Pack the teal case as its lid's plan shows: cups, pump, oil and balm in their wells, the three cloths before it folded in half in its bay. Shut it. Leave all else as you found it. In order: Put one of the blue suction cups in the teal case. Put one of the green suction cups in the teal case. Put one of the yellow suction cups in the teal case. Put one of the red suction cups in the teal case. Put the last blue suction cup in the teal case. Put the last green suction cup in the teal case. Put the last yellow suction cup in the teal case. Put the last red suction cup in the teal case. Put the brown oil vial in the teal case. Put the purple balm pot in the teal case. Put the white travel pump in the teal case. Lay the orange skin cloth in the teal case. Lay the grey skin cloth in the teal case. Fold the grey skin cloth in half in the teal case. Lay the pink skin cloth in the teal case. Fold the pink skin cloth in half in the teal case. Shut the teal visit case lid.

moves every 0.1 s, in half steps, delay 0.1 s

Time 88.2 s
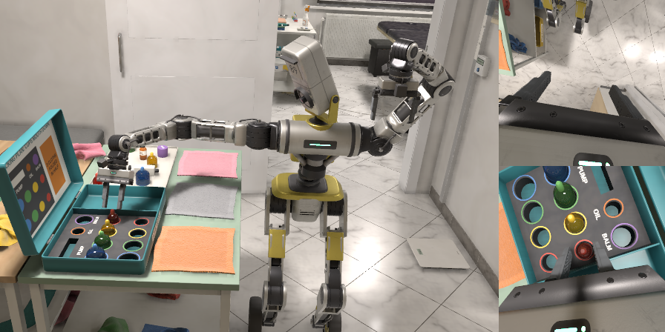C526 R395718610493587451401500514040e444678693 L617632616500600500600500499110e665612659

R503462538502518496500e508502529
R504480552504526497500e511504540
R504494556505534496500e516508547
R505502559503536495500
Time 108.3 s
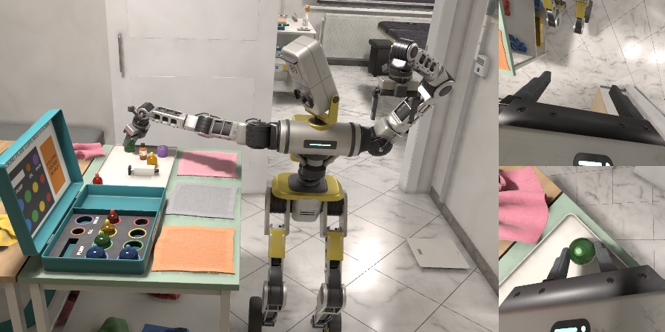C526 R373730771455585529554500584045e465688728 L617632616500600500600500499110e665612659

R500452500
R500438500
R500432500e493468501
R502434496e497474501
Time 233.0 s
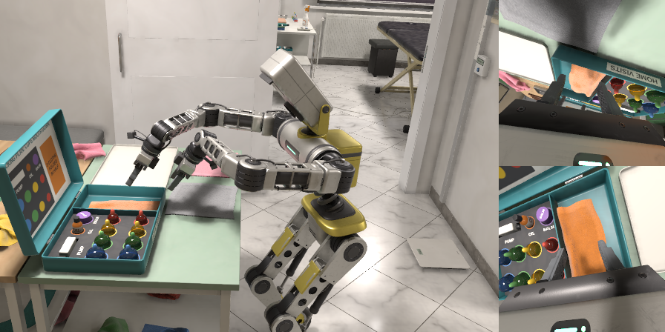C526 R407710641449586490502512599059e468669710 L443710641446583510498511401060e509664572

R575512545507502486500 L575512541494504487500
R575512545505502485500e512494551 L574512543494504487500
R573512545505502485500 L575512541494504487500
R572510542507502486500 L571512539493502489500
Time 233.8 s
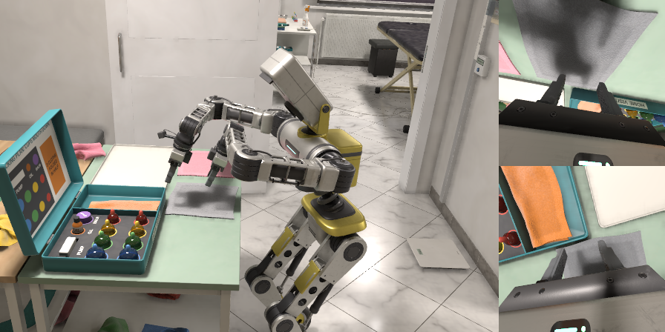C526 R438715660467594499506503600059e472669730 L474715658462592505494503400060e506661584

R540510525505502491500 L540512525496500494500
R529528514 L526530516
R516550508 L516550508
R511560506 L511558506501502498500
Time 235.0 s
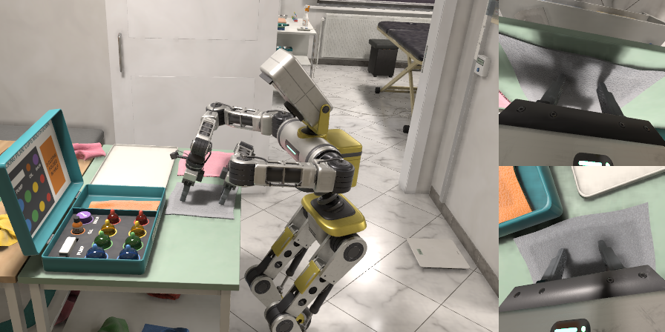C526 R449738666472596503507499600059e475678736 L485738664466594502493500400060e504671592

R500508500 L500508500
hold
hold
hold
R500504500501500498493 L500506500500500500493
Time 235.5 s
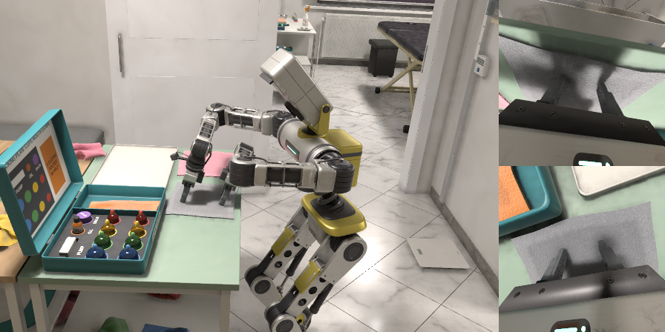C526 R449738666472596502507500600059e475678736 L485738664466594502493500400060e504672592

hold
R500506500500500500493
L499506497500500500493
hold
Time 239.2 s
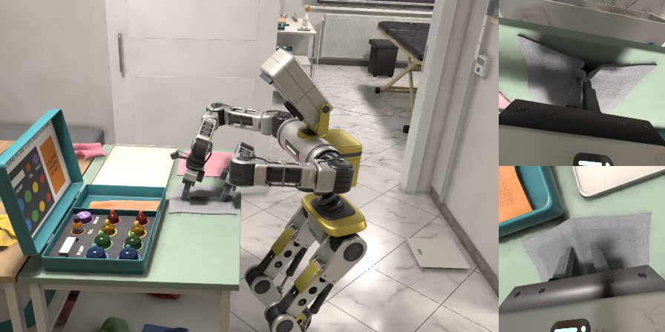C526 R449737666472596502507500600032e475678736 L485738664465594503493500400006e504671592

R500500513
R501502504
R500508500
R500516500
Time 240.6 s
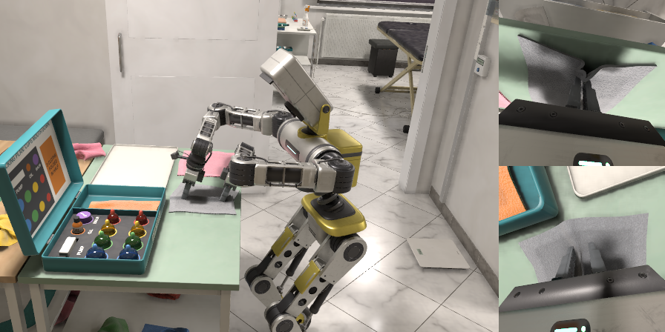C526 R449738668472596502506500600026e476678738 L485738664465594503493500400006e504671592

hold
R501508503500500500509
hold
hold
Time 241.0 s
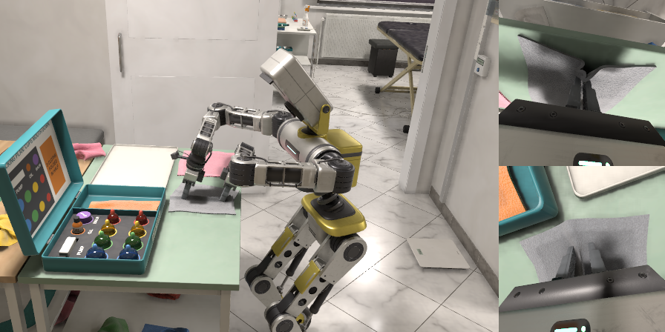C526 R449738668472596501507501600025e476678738 L485738664465594503493500400006e504671592

R499508502503500499493
hold
hold
hold
R501508503501500498493
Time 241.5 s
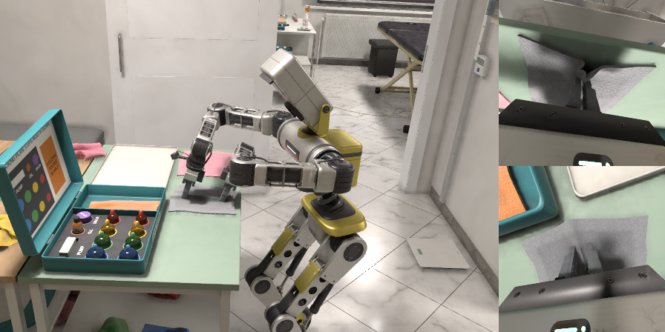C526 R449738668472596502507500600018e476678738 L485738664465594503493500400006e504671592

hold
hold
R501508503501500498496
hold
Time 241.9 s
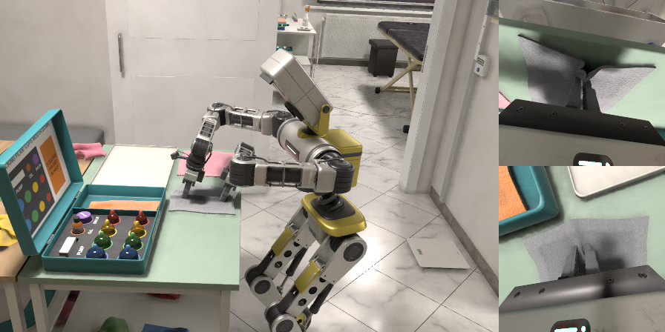C526 R449738668472596501506500600007e476678738 L485738664465594503493500400006e504671592

R501508504503502499497
hold
hold
R501508504500500500500
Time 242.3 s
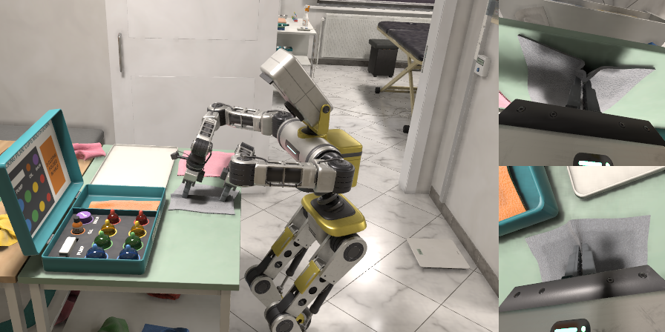C526 R449738668472596502507500600004e476678738 L485738664465594503493500400006e504671592

hold
hold
hold
R501492503503500499500 L498490499
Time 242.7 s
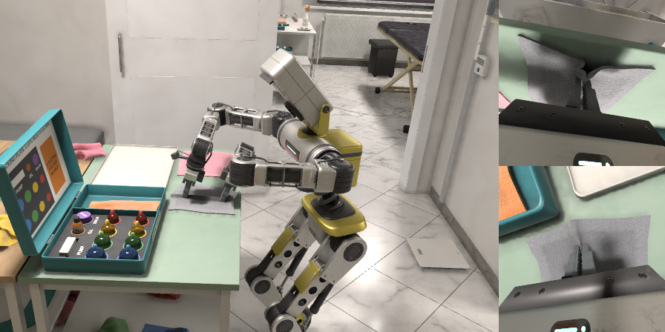C526 R449738668472596501507501600004e476678738 L485738664465594503493500400006e504671592

R499474502 L498476499499500502500
R498456499501502503500 L500458500501500504500
R500444500501504504500 L502446501501500504500
R502434501501502504500 L500434500501502504500
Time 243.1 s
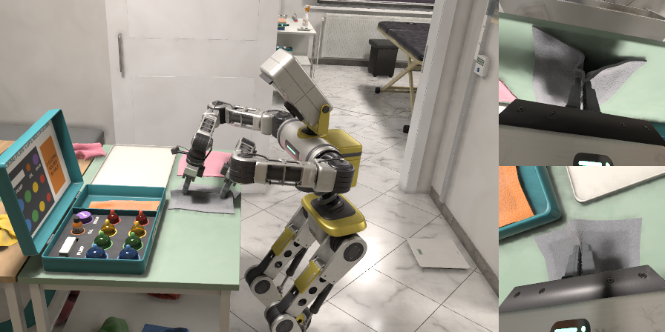C526 R449730668471596503508500600004e476675738 L485730664463593503492500400006e504667591

R499424502501502504500 L500424500501502504500
R500420500501502504500e501460498 L500420500500502506500
R500422500501502504500 L500422500500500506500
R500424500502502505500 L500424500501500504500
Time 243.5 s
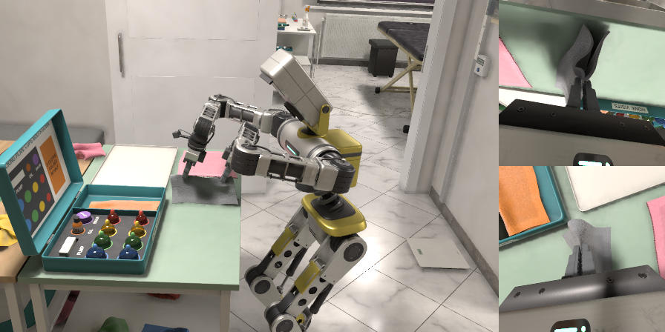C526 R449713668467594503509500600004e476668738 L485713664459591504491500400006e506658590

R498426499501502504500 L500426500501502504500
R498436499501502504500 L498436499500502506500
R497448501501502504500 L496448501500502506500
R483466500501500504500 L482466502503500503500
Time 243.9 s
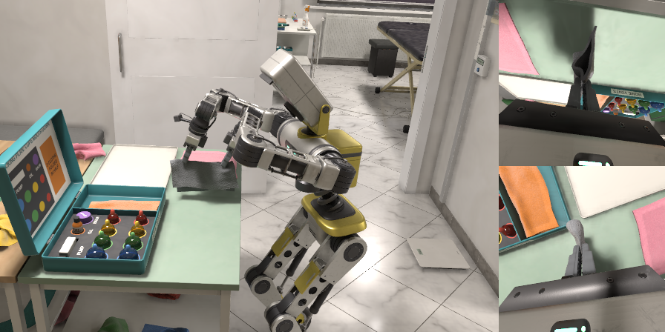C526 R449699668464593505511499599004e476662736 L485698664455589505489500401006e508651590

R465480498 L466480501508498503500
R451492500497498503500 L453492503509498503500
R445498500 L446498502509496503500
R439500500497498503500 L439500504511496504500
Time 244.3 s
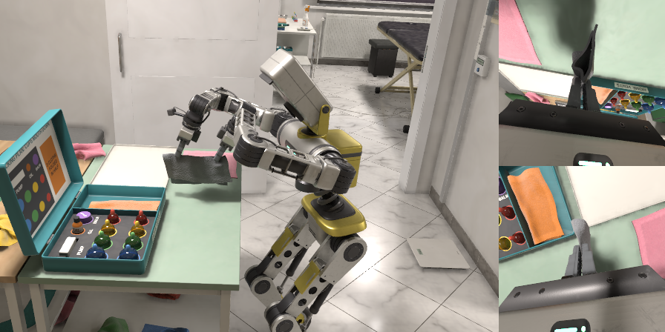C526 R441696668463593503509501600004e476662735 L477696664454588508491505401006e508651588

R435502499499496504500 L434500502513496506500
R430502499498496506500 L431500504513496506500
R426500500496498505500 L428500505513496506500
R424498499496498505500 L424500505514496507500
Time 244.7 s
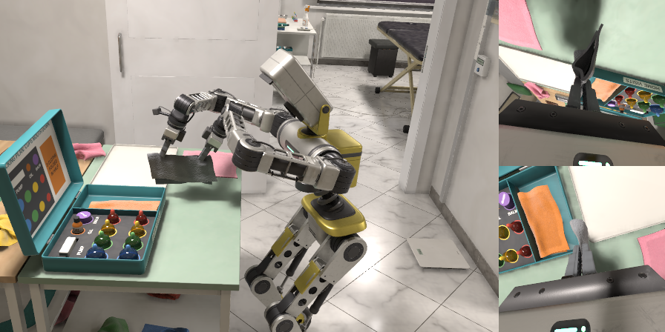C526 R424696668460592500507503600004e474663732 L460696665450585515494514401006e506655588

R422500498496496505500e492498480 L422500505517496506500
R420500498496496505500 L422500505515494505504
R422498500496496505500 L424500505514494507500
R424500499496496505500 L424500505514494507500
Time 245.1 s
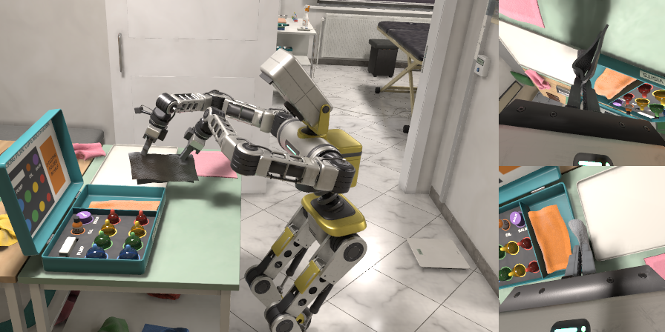C526 R407696668458591497504505600004e472663726 L443696666445581522497524403006e505660590

R426500500496496505500 L427500504514494507500
R429500498496496505500 L430498505514494507500
R432500500496498505500 L432498506513496506500
R437500499496498505500 L437498506511496506500
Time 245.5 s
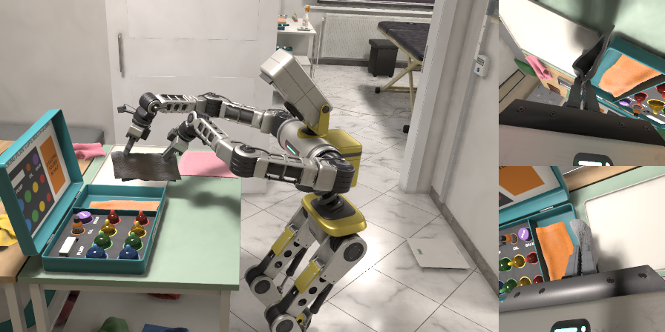C526 R391696668456589494501508600004e469663717 L427696667441576527499533406006e504664596

R441500499 L446498504511496506500
R450498497497498503500 L454500505511496504500
R460498499 L461500503509496503500
R476500502 L478498503
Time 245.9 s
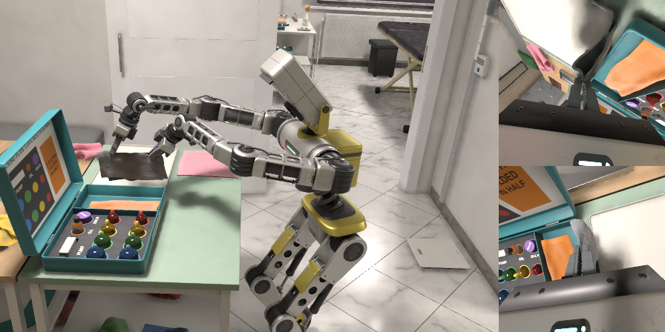C526 R380696668455589491500510600004e468663705 L416696667438572531501540408006e504666603

hold
hold
L501500503
hold
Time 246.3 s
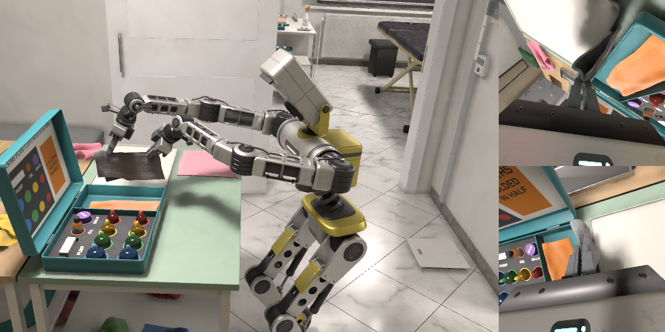C526 R379696668454588491500510600004e468663704 L416696667437572531501540408006e504666604

hold
hold
R500500500499498502500
hold
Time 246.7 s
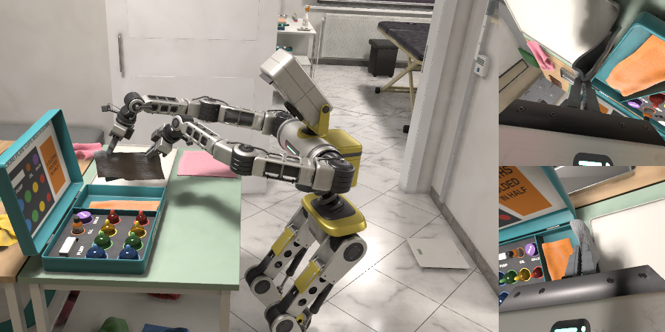C526 R379696668454588491500510600004e468663704 L416696668437572531501540408006e504666604

R500500500500500500500
L500500500502500501500
R498500499
hold
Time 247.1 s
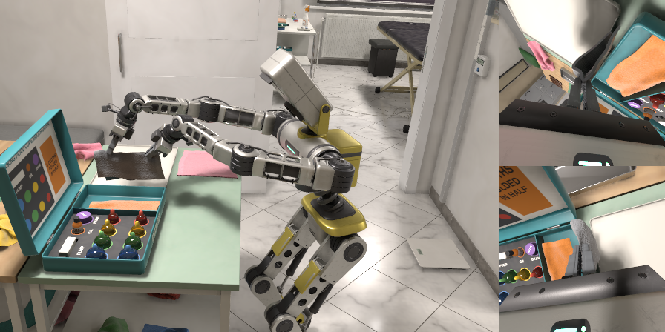C526 R379696668454588491500509600004e468663704 L416696668437571531501541409006e504666603

hold
hold
R500500500
hold
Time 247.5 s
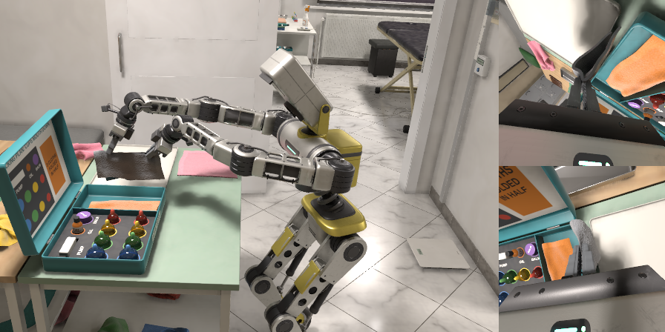C526 R379696668454588491499510600004e468663704 L416696668437571531501541409006e504667603

hold
hold
hold
hold
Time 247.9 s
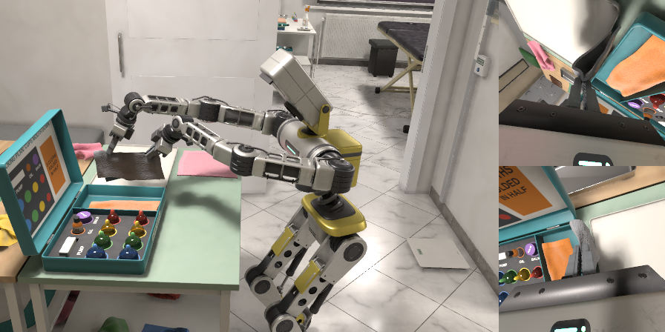C526 R379696668454588491500510600004e468663704 L416696668437571531501541409006e504667603

hold
hold
hold
hold
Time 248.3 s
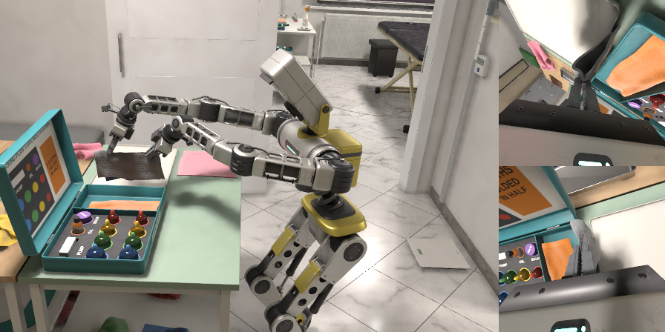C526 R379696668454588491500510600004e468663704 L416696668437571531501541409006e504666603

hold
hold
R501518498499500502500 L502518501
R501538498499498504500 L502536501500500500500
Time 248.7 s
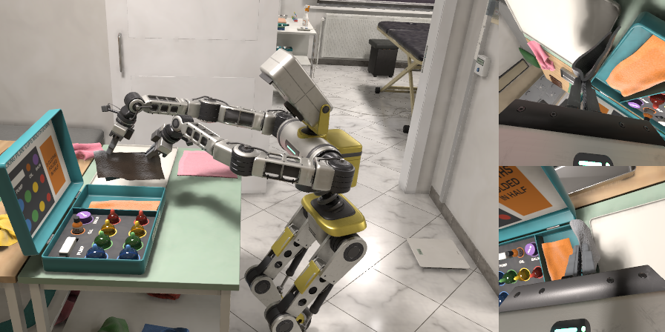C526 R379696668454588491500510600004e468663704 L416696668437571531501541409006e504666603

R498546499499498504500 L500546500
R499542496497500503500 L501540498497500501500
R500528483497500503500 L501528484496500501500
R500516468499500504500 L500514468492500499500
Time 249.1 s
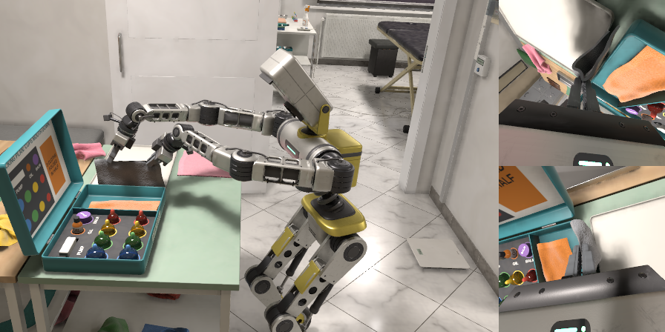C526 R379706666452587490499511599004e467668708 L416706666437572529501538408006e503671601

R499508460499500504500 L501508460492500497500
R499508460497500503500 L501508460492500497500
R499514460496500505500 L499514460491500497500
R501518456497500508500 L501518456490500499500
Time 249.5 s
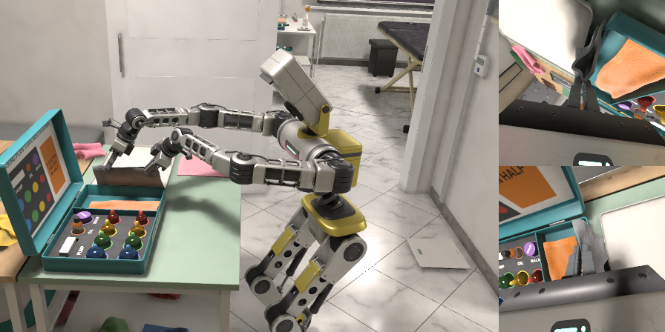C526 R380708657449585489499513599004e467670704 L416708658438574525501532405006e503671596

R499520453497500508500 L501520454491500501500
R499520453497500508500 L501520454489500500500
R499522461 L501522460490500499500
R499522466497500503500 L501522466492500499500
